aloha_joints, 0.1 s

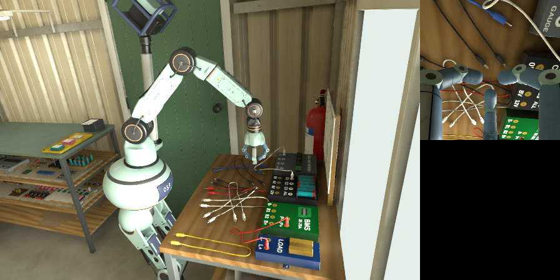R joints -12 30 98 -1 46 36, 494 108 109, -1 0 -100, 92 -39 -1, 24, tips 0 -20 133, 18 10 132, -17 10 132. Torso joints 299. Base. Camera 714 -1019 711, -33 86 -39, 94 32 -9
[-0.211, 0.527, 1.717, -0.025, 0.800, 0.629, 0.17, 0.000, -0.020, 0.133, 0.018, 0.010, 0.132, -0.017, 0.010, 0.132, 0.299, 0.000, 0.000, 0.000]

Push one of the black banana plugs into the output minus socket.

[-0.211, 0.553, 1.719, -0.026, 0.772, 0.629, 0.17, 0.000, -0.020, 0.133, 0.018, 0.011, 0.133, -0.017, 0.010, 0.132, 0.299, 0.000, 0.000, 0.000]
